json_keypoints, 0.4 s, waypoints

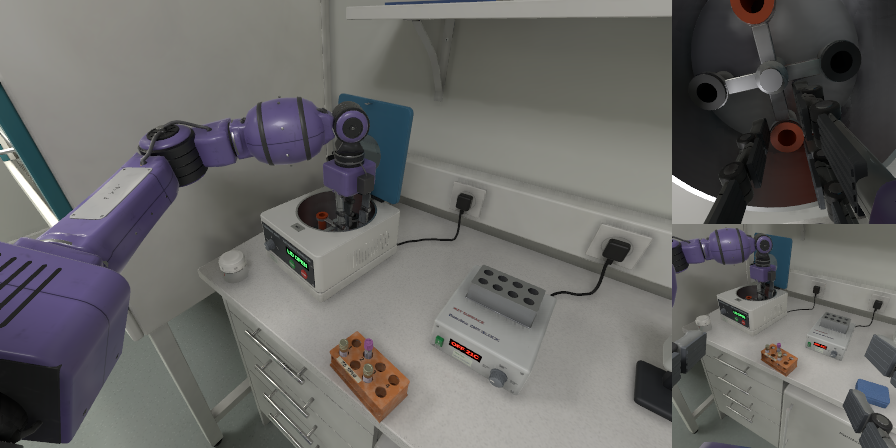R 373 -76 383, 28 92 -27, 93 -33 -16, 128. L 477 597 112, 0 0 -100, 81 59 -1, 29. Camera 406 -27 541, 5 83 -56, 100 -8 -2
{"right": {"points": [339.6, -187.1, 414.9, 304.3, -52.2, 394.4, 442.1, -100.7, 371.2]}, "left": {"points": [477.9, 597.1, 232.4, 497.3, 611.3, 112.3, 457.5, 582.1, 112.5]}}

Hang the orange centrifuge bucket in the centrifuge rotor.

{"right": {"points": [339.7, -187.1, 414.8, 304.3, -52.2, 394.3, 442.1, -100.7, 371.1]}, "left": {"points": [477.3, 597.5, 232.3, 503.1, 615.9, 112.2, 451.3, 577.8, 112.5]}}
